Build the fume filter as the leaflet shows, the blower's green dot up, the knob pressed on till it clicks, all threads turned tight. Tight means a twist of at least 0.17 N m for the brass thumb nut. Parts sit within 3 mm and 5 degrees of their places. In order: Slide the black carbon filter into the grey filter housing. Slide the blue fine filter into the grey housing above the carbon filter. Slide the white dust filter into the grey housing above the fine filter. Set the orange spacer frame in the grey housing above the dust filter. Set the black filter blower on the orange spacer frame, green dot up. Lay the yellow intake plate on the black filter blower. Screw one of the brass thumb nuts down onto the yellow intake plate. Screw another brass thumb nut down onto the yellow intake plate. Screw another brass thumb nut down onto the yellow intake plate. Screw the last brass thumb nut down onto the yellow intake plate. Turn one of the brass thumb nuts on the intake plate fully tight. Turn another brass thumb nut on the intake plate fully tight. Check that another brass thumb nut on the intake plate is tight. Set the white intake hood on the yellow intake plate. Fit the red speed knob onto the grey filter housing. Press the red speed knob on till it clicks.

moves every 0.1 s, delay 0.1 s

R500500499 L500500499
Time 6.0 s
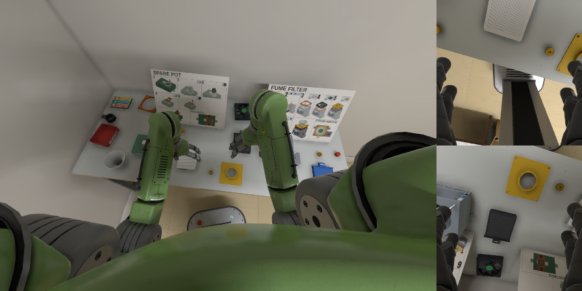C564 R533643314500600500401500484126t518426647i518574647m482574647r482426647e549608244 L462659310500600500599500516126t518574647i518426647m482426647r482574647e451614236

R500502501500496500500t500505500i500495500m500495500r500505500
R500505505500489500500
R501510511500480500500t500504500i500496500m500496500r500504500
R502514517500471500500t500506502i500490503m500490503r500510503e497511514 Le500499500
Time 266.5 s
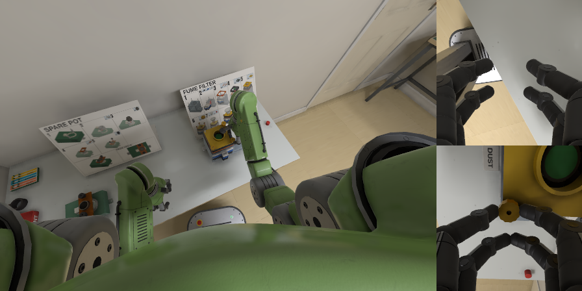C564 R523672343500600500449500586021t519482647i518519647m482508643r482495643e542634272 L446667272500600500502500600037t519526646i518474647m482474647r482526647e454619197

R495500504500453500500t500498500i500502500m500502500r500498500
R494500503500451500500t500498500i500502500m500502500r500498500
R493499502500451500500t500495500i500505500m500509501r500490502e498491502
R493499501500454500500t500497500i500503500m500511502r500487503
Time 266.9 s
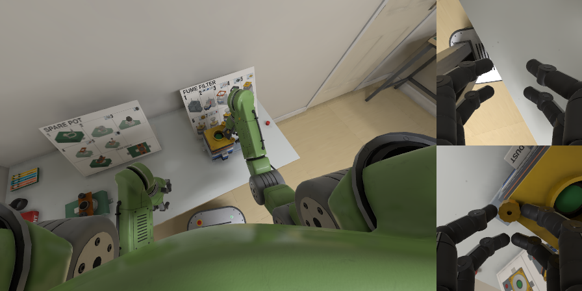C564 R521672345500600500407500536026t519479647i518521647m482510643r482492643e541632273 L446667272500600500502500600037t519526646i518474647m482474647r482526647e454619197

R496500500500471500500m500510503r500488503
R499501499500489500500m500507502r500492502
R500499499r500495501
hold
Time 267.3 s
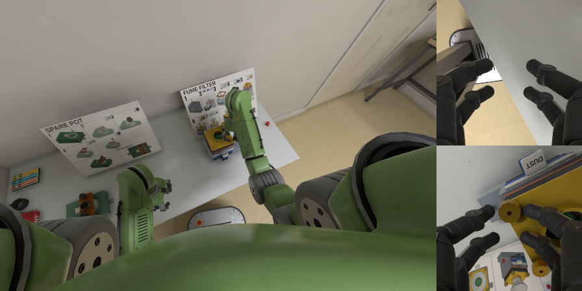C564 R519673345500600500400500501031t519477647i518524647m482521646r482479646e540631274 L446668272500600500502500600037t519526646i518474647m482474647r482526647e454620197

R500499499500499500500t500504499i500496499m500498500r500502500
R499499499500494500500t500506499i500491499m500496500r500504500
R498499499500490500500t500505500i500493500m500496500r500504500
R499499499501493500500t500504500m500496500r500504500
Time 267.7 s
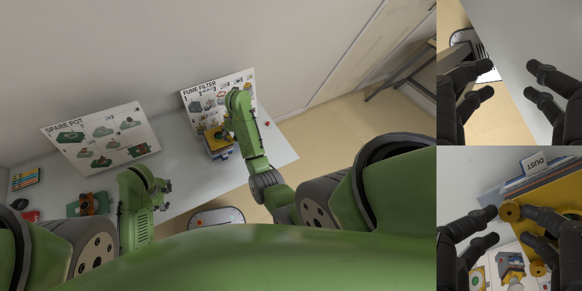C564 R519673345500600499400500496022t519481646i518519646m482520646r482480646e540631274 L446668272500600500502500600037t519526646i518474647m482474647r482526647e454620197

Rt500499500i500501500m500496500r500504500
Rm500496500r500504500
Rt500502499i500497499m500499500r500501500
R501500500500501500500t500517494i500476490m500481491r500519491
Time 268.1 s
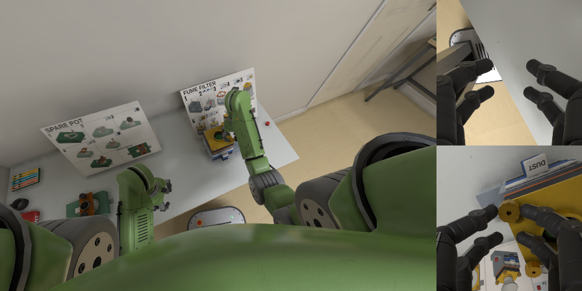C564 R519673345500600500400500492023t519480647i518520647m482515646r482485646e540631274 L446668272500600500502500600037t519526646i518474647m482474647r482526647e454620197

R501500500500503500500t500530485i500458476m500463477r500537477
R502499499500511500500t500537477i500449462m500457466r500543466
R503499499500521500500m500464471r500536471
R504499499500526501500t500537477m500464472
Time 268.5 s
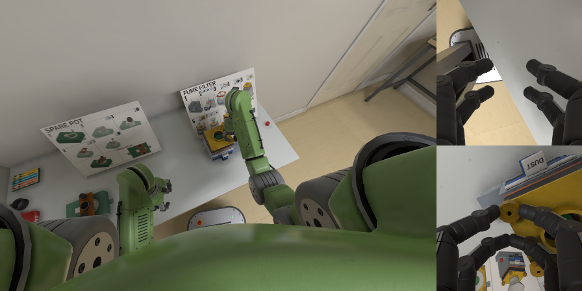C564 R519673345500600500400500503017t518484646i518517646m482505641r482495641e540631274 L446668272500600500502500600037t519526646i518474647m482474647r482526647e454620197

R504499498500526501500i500450462r500536472
R504499498500526500500
R504499498500525500500
R503499498500516500500
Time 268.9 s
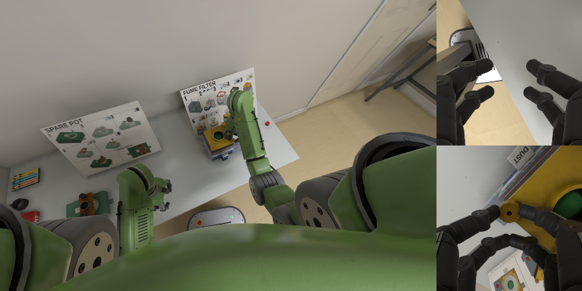C564 R521673344500600500406500535017t518484646i518517646m482504641r482495641e541632273 L446668272500600500502500600037t519526646i518474647m482474647r482526647e454620197

R501499499
hold
hold
R502499498500515500500
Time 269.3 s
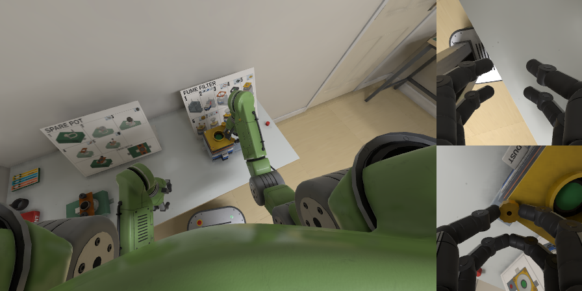C564 R521673344500600500412500548017t518484646i518517646m482504641r482495641e541633273 L446668272500600500502500600037t519526646i518474647m482474647r482526647e454620197

R504499497500530500500
R505499496500536500500
R504499495500536500500
R503499495500535500500
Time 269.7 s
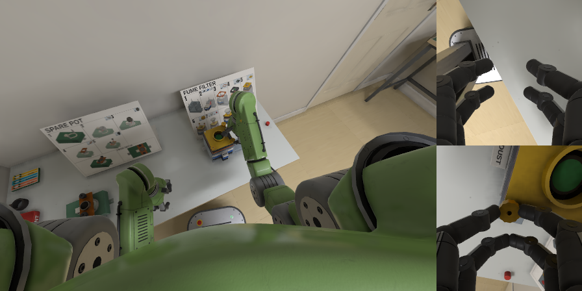C564 R523673343500600500438500579017t518484646i518517646m482504641r482495641e542634272 L446668272500600500502500600037t519526646i518474647m482474647r482526647e454620197

R503499495500533500500
R502499497500521500500
R501499498500509500500
hold
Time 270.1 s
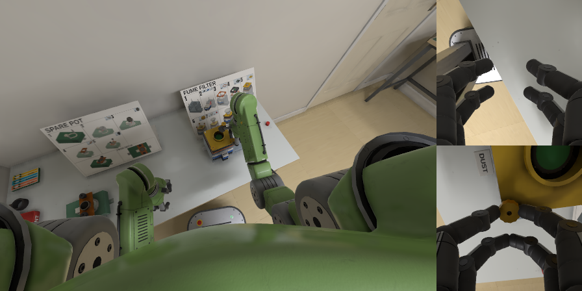C564 R523673342500600500472500596017t518484646i518517646m482504641r482495641e542635271 L446668272500600500502500600037t519526646i518474647m482474647r482526647e454620197

hold
R501499498500509500500
R501499497500518500500
R501499497500515500500
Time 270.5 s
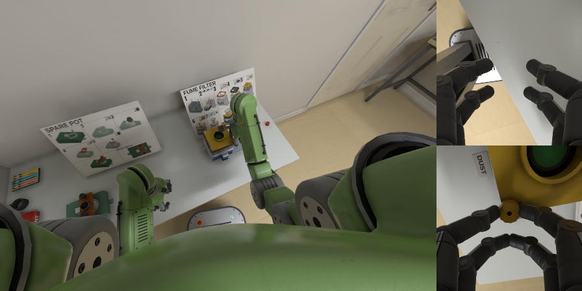C564 R523673341500600500480500598017t518484646i518517646m482504641r482495641e542636271 L446668272500600500502500600037t519526646i518474647m482474647r482526647e454620197

hold
hold
R501499498500508500500
R501499497500515500500
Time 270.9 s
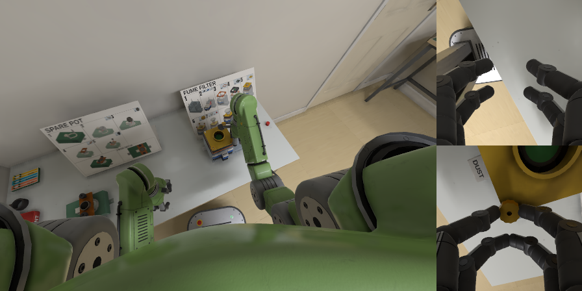C564 R524673341500600500490500599017t518484646i518517646m482504641r482495641e542636270 L446668272500600500502500600037t519526646i518474647m482474647r482526647e454620197

R501499498500512500500
hold
hold
R501499498500509500500
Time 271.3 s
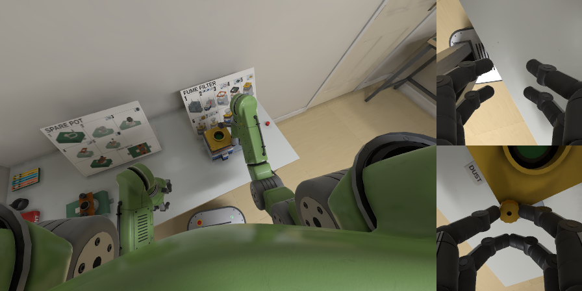C564 R524673340500600500502500600017t517484646i518517646m482504641r482495641e542636270 L446668272500600500502500600037t519526646i518474647m482474647r482526647e454620197

R501499497500515500500
R501499497500512500500
hold
hold
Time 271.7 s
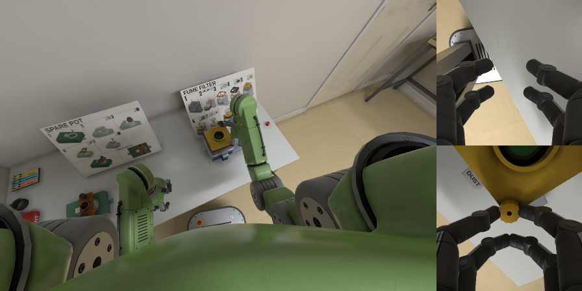C564 R524673339500600500515500599017t517484646i518517646m482504641r482495641e542637270 L446668272500600500502500600037t519526646i518474647m482474647r482526647e454620197

Rt501529484i499459474m500471480r500529480 L504498509499497500500e496511513
Rt500511496i500484494m500489495r500511495 L508497520498495499500
Rt500499500i500500501m500500501r500500501 L512494534497492498500
Rt500499500i500501500m500501500r500499500 L516492544496489498500
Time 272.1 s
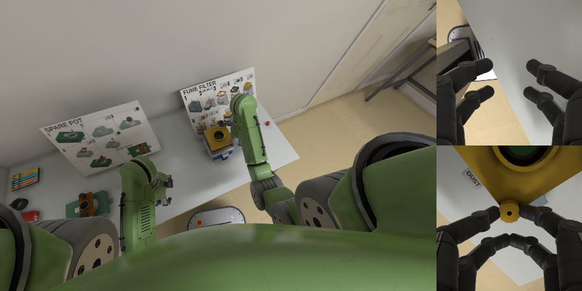C564 R523673340500600500516500599019t517483646i518518647m482505642r482495642e542636270 L448667278501600498497502600037t519526646i518474647m482474647r482526647e452622203

Rt500498499i500501499m500501499r500499499 L518491551496488498500
Rt500498500i500501499m500501499r500499499 L516491553497488498500
Rt501495500i500504500m500507501r500493501 L510488554497488498500
R500498499t501492501i500507500m500514503r500486503 L503485554497488497500
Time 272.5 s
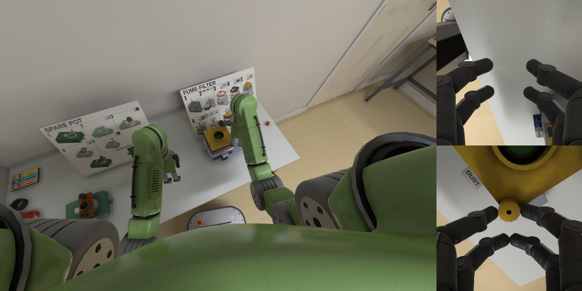C564 R524673339500600500517500599024t517480646i518520646m482508642r482492642e542636269 L455663299504600492480509598037t519526646i518474647m482474647r482526647e450623227

R500489499t501494500i500506500m500515503r500485503 L494482553498488497500
R500480498i500503500m500512503r500488503 L487480551498489498500
R502476491m500507502 L482479549499490498500
R506478481m500504501r500496501 L479478547499491498500
